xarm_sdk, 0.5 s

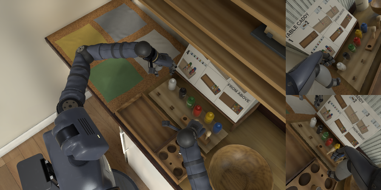R 512 -35 148, 0 0 -100, 87 50 -1, 38, tips 15 21 124, 23 73 125, 6 74 126, -10 40 66, -21 40 59. L 557 288 182, 0 0 -100, -97 26 0, 55, tips 15 -12 124, 21 -81 125, 4 -81 125, -13 -82 122, -27 -84 109. Base. Camera 113 -374 1332, 22 45 -87, 90 -44 0
right.set_servo_cartesian([512.4, -34.9, 148.0, -179.7, 0.1, 119.9])
right.set_gripper_position(335)
right.move_thumb(14.6, 20.6, 124.3)
right.move_index(23.4, 73.3, 125.3)
right.move_middle(6.4, 73.6, 125.5)
right.move_ring(-9.8, 40.4, 66.0)
right.move_little(-21.5, 39.5, 59.5)
left.set_servo_cartesian([557.4, 288.1, 182.1, -179.8, 0.0, -105.0])
left.set_gripper_position(485)
left.move_thumb(14.5, -11.5, 124.0)
left.move_index(21.1, -81.3, 125.0)
left.move_middle(4.1, -81.4, 125.2)
left.move_ring(-12.7, -82.3, 121.7)
left.move_little(-27.3, -84.0, 109.0)
base.move(0.0, 0.0, 0.0)

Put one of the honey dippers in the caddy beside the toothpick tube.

right.set_servo_cartesian([574.3, 6.7, 151.4, -180.0, 0.2, 119.9])
right.set_gripper_position(345)
right.move_thumb(14.8, 20.5, 124.3)
right.move_index(23.4, 74.1, 125.3)
right.move_middle(6.4, 73.9, 125.5)
right.move_ring(-9.8, 40.4, 65.8)
right.move_little(-21.4, 39.6, 58.9)
left.set_servo_cartesian([557.3, 288.0, 182.2, -179.8, 0.0, -105.0])
left.set_gripper_position(489)
left.move_thumb(14.6, -11.3, 124.0)
left.move_index(21.0, -81.2, 125.0)
left.move_middle(4.1, -81.6, 125.3)
left.move_ring(-12.6, -81.8, 121.7)
left.move_little(-27.3, -83.2, 109.0)
